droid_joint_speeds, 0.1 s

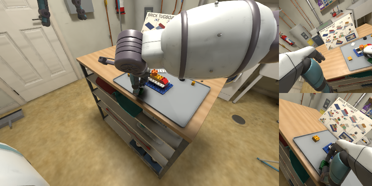R joints 140 8 -97 116 64 -87 104, 591 221 27, 0 0 -100, 99 12 0, 9, tips 24 37 133, 26 79 135, 9 54 93. L joints 46 90 35 118 93 -96 28, 536 496 299, 0 0 -100, -100 0 0, 119, tips 21 14 152, 30 -130 154, 6 -130 154. Torso joints 269. Camera 254 39 362, 64 35 -69, 48 -88 0

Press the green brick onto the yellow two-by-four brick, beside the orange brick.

[-0.02, 0.00, -0.02, 0.00, -0.03, 0.00, 0.01, 0.92, 0.000, 0.000, 0.000, 0.000, 0.000, 0.000, 0.000, 0.000, 0.000, 0.00, 0.00, 0.00, 0.00, 0.00, 0.00, 0.00, 0.00, 0.000, 0.000, 0.000, 0.000, 0.000, 0.000, 0.000, 0.000, 0.000, 0.000]
